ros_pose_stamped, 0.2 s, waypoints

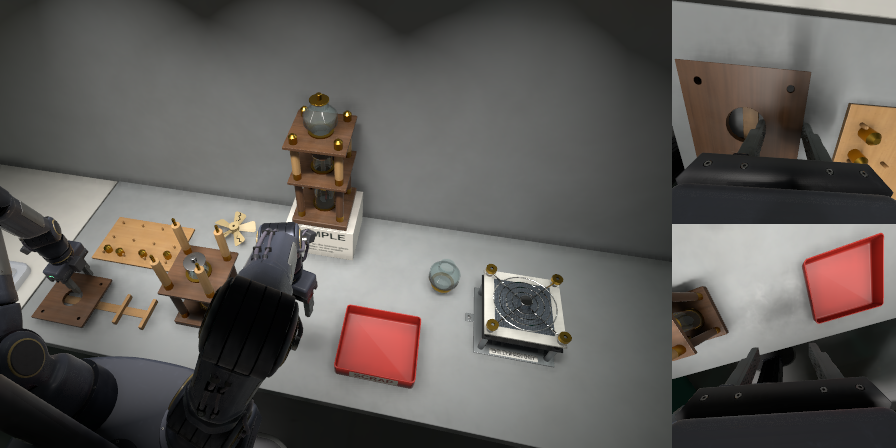R 328 -259 1051, 0 0 -100, -21 -98 0, 70. L 400 418 830, 0 0 -100, 100 0 0, 50. Base. Camera -116 -468 1887, 63 15 -77, 21 -98 -2
right_pose: {position: {x: 0.3277, y: -0.2586, z: 1.0512}, orientation: {x: 0.994, y: -0.106, z: 0.001, w: 0.001}}
right_gripper: {position: 0.0699}
left_pose: {position: {x: 0.4005, y: 0.4179, z: 0.8296}, orientation: {x: -0.708, y: -0.706, z: 0.001, w: 0.002}}
left_gripper: {position: 0.0498}
base: {forward: 0.0000, left: 0.0000, turn_left: 0.000}

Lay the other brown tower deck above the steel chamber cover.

right_pose: {position: {x: 0.3277, y: -0.2587, z: 1.0512}, orientation: {x: 0.994, y: -0.106, z: 0.001, w: 0.000}}
left_pose: {position: {x: 0.4005, y: 0.4174, z: 0.8462}, orientation: {x: -0.708, y: -0.706, z: 0.000, w: 0.002}}
left_gripper: {position: 0.0398}
